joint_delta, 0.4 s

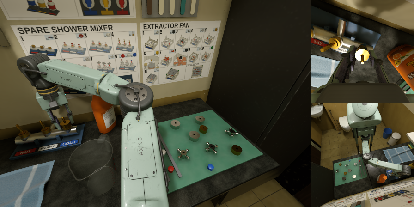R joints 13 107 -84 74 -75 100 -140, 756 258 96, 0 0 -100, 39 -92 0, 36. Torso joints 601. Base. Head -13 34. Camera 242 -21 489, 80 -19 -57, -23 -97 0

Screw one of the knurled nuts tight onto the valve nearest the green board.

R502502490504505491617489 B500500500 E501500
